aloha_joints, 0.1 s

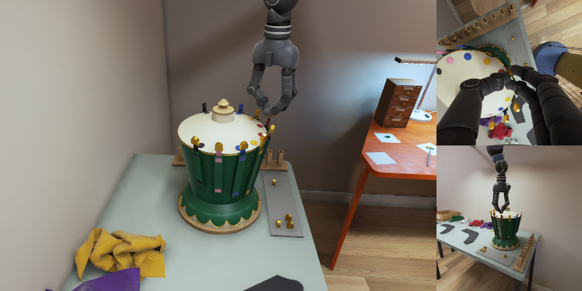R joints 123 22 -116 111 -68 25 -12, 685 -37 312, -2 -2 -100, -99 -16 2, 0, tips 0 -8 174, 15 11 178, -15 0 173. Torso joints 719. Base. Camera 371 604 619, 51 -69 -52, -79 -61 3
[2.152, 0.377, -2.031, 1.943, -1.187, 0.434, -0.211, 0.00, 0.000, -0.008, 0.174, 0.015, 0.011, 0.178, -0.015, 0.000, 0.173, 0.719, 0.000, 0.000, 0.000]

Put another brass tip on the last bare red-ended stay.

[2.143, 0.372, -2.034, 1.946, -1.187, 0.419, -0.197, 0.00, 0.000, 0.021, 0.157, 0.015, -0.024, 0.158, -0.015, -0.017, 0.163, 0.719, 0.000, 0.000, 0.000]
